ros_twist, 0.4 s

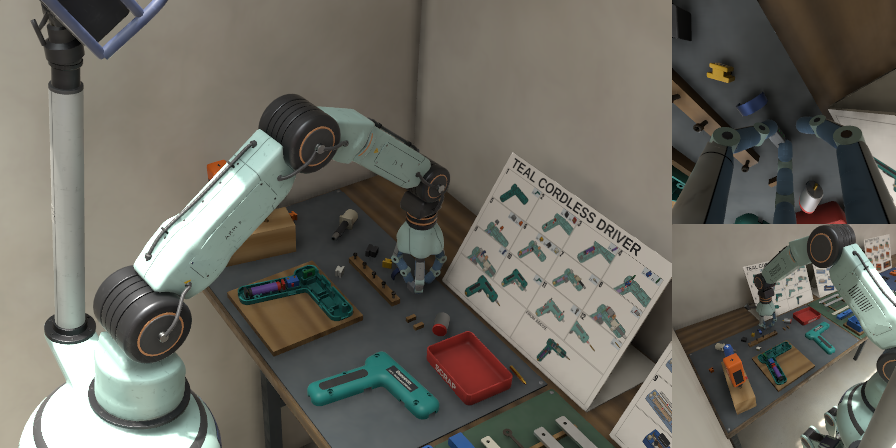R 556 74 20, 1 0 -100, 45 -89 0, 24, tips 0 -17 147, 21 12 147, -15 10 148. Base. Camera -339 -1124 1263, 41 69 -59, 86 -51 0

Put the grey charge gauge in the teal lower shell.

twist: {linear: {x: -0.002, y: 0.000, z: 0.010}, angular: {x: 0.00, y: 0.00, z: 0.00}}
gripper: {position: 0.009}
thumb: {thumb_x: 0.000, thumb_y: 0.004, thumb_z: -0.002}
index: {index_x: 0.000, index_y: 0.000, index_z: 0.000}
middle: {middle_x: 0.001, middle_y: -0.004, middle_z: -0.002}
cmd_vel: {linear: {x: 0.000, y: 0.000}, angular: {z: 0.000}}
